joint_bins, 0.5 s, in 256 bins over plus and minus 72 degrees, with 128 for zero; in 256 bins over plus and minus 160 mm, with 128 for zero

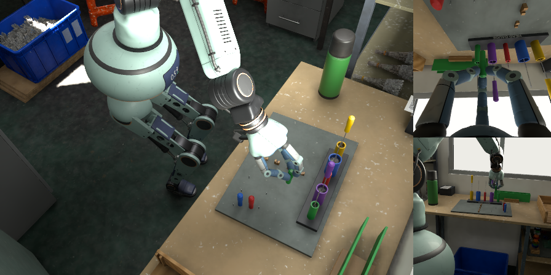R joints 45 32 93 65 25 -139, 504 -423 152, 59 -17 -79, 64 70 32, 11, tips 0 -13 146, 13 8 147, -11 7 146. Torso joints 203. Base. Camera 498 -890 905, -23 55 -80, 96 28 -8

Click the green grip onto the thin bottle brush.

129 128 129 145 130 104 0 128 128 128 128 128 128 128 128 128 128 128 128 128
